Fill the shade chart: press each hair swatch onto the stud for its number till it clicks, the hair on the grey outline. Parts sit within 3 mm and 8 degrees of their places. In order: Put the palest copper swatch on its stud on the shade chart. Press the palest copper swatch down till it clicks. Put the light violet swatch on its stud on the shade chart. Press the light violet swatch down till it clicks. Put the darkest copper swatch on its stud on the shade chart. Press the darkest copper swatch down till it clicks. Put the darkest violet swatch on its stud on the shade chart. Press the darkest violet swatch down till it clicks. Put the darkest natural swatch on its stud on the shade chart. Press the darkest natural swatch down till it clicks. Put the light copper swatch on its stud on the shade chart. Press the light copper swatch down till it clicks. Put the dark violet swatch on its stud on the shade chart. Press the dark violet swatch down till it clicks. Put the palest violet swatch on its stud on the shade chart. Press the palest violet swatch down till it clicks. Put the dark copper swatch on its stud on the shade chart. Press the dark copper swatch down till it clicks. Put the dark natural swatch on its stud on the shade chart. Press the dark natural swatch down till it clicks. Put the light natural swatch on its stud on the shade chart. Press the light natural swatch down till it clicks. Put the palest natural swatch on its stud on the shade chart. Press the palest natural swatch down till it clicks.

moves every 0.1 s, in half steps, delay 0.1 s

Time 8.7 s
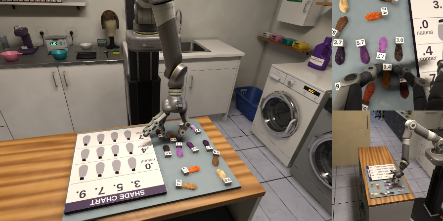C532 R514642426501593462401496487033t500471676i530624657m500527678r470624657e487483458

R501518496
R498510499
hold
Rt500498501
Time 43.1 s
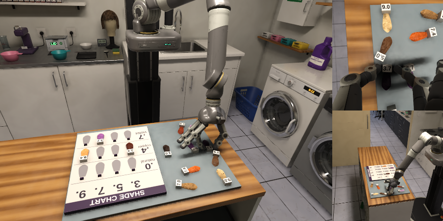C532 R553643414501594467401496486033t500471676i530624657m500527678r470625657e545492486

Rt500505500m500494500
R498498499t500505500
R498494499t500505500m500494500
R500484500t500501500m500499500
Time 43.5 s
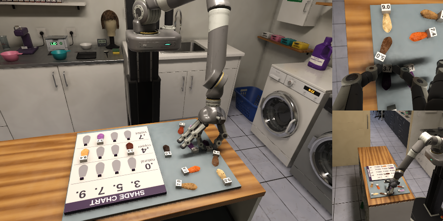C532 R553642414500594467401496487025t500475676i530624657m500522679r470625657e545492486

R496468501500498500500t500503499i500499501m500493498r500499501
R475448504t500507497i500494505m500488495r500495504
R449438505500498500500t500509497i500493506m500484494r500491507
R425458507t500509497i500492506r500492506
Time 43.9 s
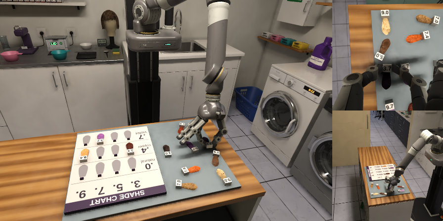C532 R549634414501594466401496485022t500476676i530621660m500520678r470621660e539481487

R408484508502496501500t500510497i500492506r500492506
R404498508i500492506r500492505
R402500507502496501500i500492505r500492505
R400500511502496501500i500492505r500492505
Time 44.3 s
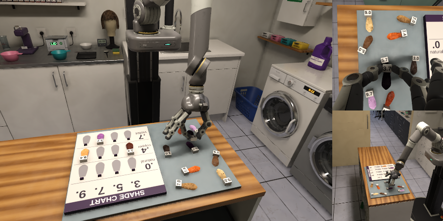C532 R532630416501594467402495483021t500476676i530613666m500520678r470612667e524474479

R402500512502496501500i500492505r500492505
R403500510i500492505r500492505
R403500510503496499500i500492504r500491504
R403500510
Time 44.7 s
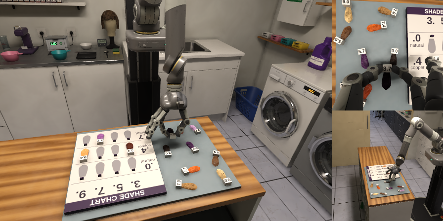C532 R510630418501595467402495480021t500476676i530603673m500520678r470603673e501470470

R402498507500496500500r500495502
R403500510500496500500i500497501
R403502510502496501500
R401504509
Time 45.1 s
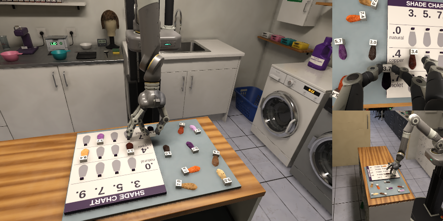C532 R488630420503595468403495477021t500476676i530597675m500520678r470595676e477469466

R405508511500498500500
R423514509500496500500
R447518507
R473518503
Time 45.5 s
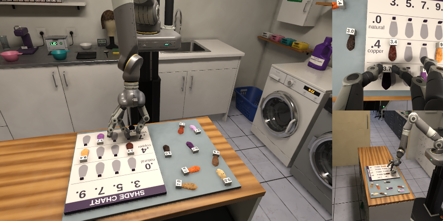C532 R468631422503595468404495474021t500476676i530595676m500520678r470595676e458470467

R494512500
hold
R500500500
hold
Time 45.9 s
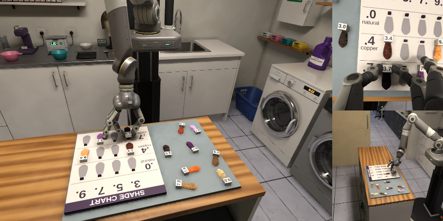C532 R464634423503595469404495474021t500476676i530595676m500520678r470595676e454472466

hold
R500508500
R498516499
R499518497e504516489
R499514497
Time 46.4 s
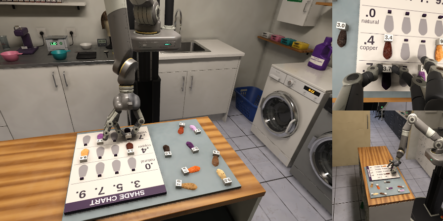C532 R464637423503595469404495474021t500476676i530595676m500520678r470595676e454475465

R500510500
R499506502
R499504502
hold
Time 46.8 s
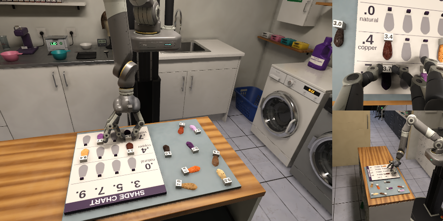C532 R464639423503595469404495474021t500476676i530595676m500520678r470595676e454476464

hold
hold
Rt500505499m500492498
R500502500t500501500m500499500
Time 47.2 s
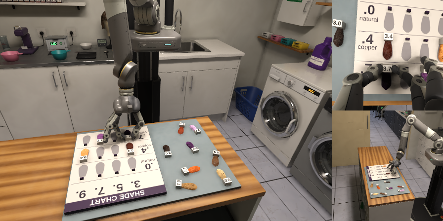C532 R464639423503595469404495474021t500476676i530595676m500520678r470595676e454476464

Rt500498500m500501500
Rt500497500m500503500
Rt500496500m500503500
Rt500496500m500504500
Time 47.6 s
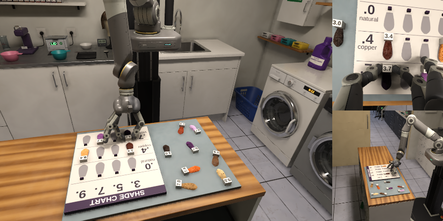C532 R464639423503595469404495474027t500473676i530595676m500523678r470595676e454477464

R500494500t500498500i500510495m500504500r500510495
R500488500
R500478500i500515491r500517491
R498474499i500515490r500517489
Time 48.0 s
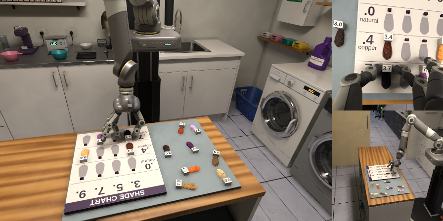C532 R464636423503595468404495474033t500471676i530605671m500527679r470606670e454474465

R483478494i500514490r500515489
R469488487i500510493r500511492
R465498485i500507495r500507494
R472506488i500506496
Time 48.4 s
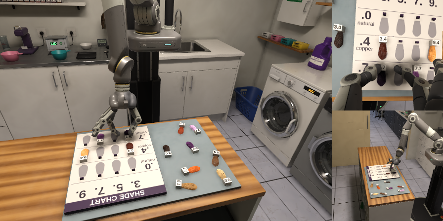C532 R458633420503595469404495474033t500471676i530621660m500527679r470622659e450472468

R487514495i500504497r500502498
R496518499
R502520501r500501499
R500524500
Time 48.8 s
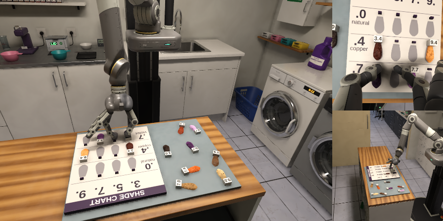C532 R457635420504595468404495474031t500473675i530625657m500527679r470624657e448475467

R497524501t500497501
R496522501t500496502
Rt500495503
Rt500495503
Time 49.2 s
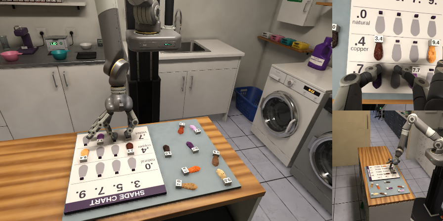C532 R457636420505595469404497474031t500473674i530625657m500527679r470624657e446475467

R497518501
R497502501t500495503
R502482501t500495503
R523466495499502504500t500496503
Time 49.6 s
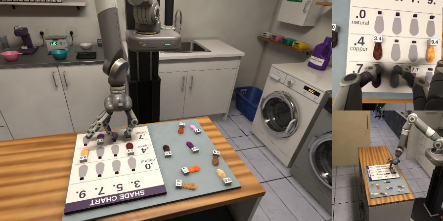C532 R457635420505595469403496474034t500470676i530625657m500527679r470624657e446475467

R546458491497504501500t500501500
R571468485496504501500
R586482480496504501500t500503498
R590494479496504501500
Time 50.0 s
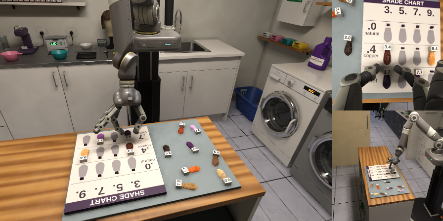C532 R471627416503594466403495477034t500470677i530625657m500527679r470624657e462468468

R592498480496504499500
R592502480496506499500
R590504479496506499500
R592514480496504499500
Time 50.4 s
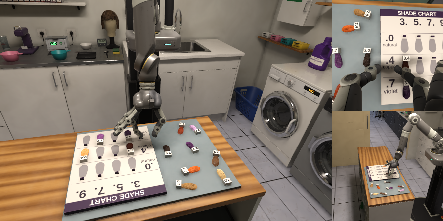C532 R492627412503593463402496481033t500471676i530625657m500527679r470624657e481469466

R585524481494504500500
R565530485
R544530490498502499500
R521522495498502499500
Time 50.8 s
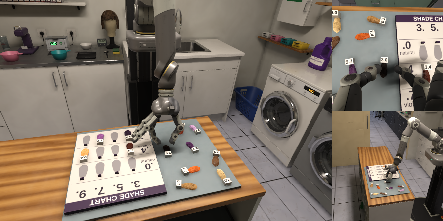C532 R507633408502592461401495484033t500471676i530625657m500527679r470624657e495476464

R504512499
hold
R500500500
hold
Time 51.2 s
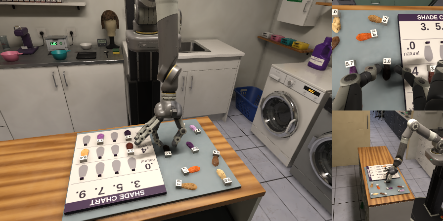C532 R508635408502592460401495484033t500471676i530625657m500527679r470624657e496477463

hold
R501508485
R501518473498498499500
R502528475
R501532485
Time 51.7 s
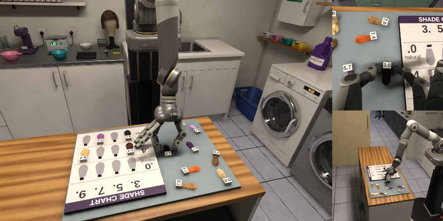C532 R508639404502592460401495484033t500471676i530625657m500527679r470624657e496481460

R502526494
R502516501
R500508500
R500502500
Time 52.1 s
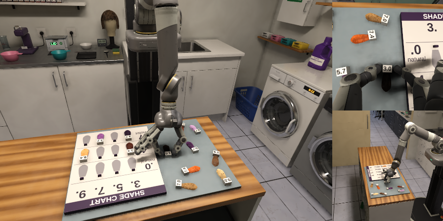C532 R508643403503591460401496483033t500471676i530625657m500527679r470624657e495485458

hold
hold
Rt500504500m500494499
R498500499
R498498499m500494500
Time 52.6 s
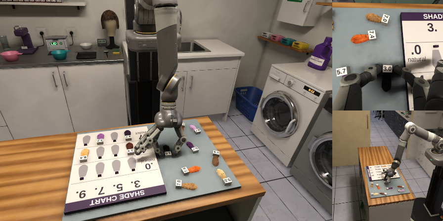C532 R508643403503591460401496483029t500472676i530625657m500524678r470624657e495485458

R498496499t500504500m500495500
R500484500t500501500m500499500
R499470497t500503499i500499501m500495498r500499501
R485450488502498501500t500506498i500496504m500490496r500495504
